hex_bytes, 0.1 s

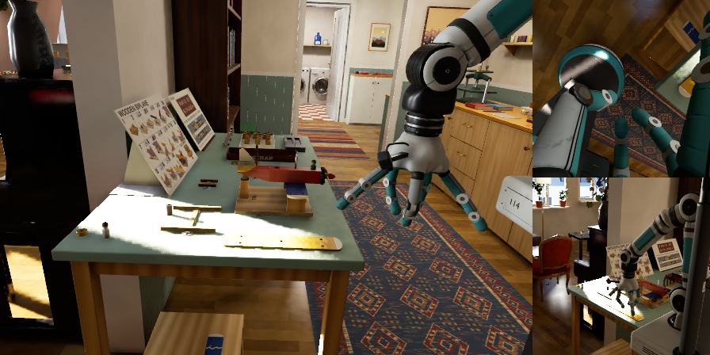R 262 273 598, -1 100 2, 26 -2 97, 28, tips 0 -22 146, 113 -37 129, 13 18 147, -13 17 146, -113 -37 129. Base. Camera 455, 1 34 94, 100 -4 0

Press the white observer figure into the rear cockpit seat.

7FD7FC7FF800800800D3380080080080080080080080080080080080080080080090088E802
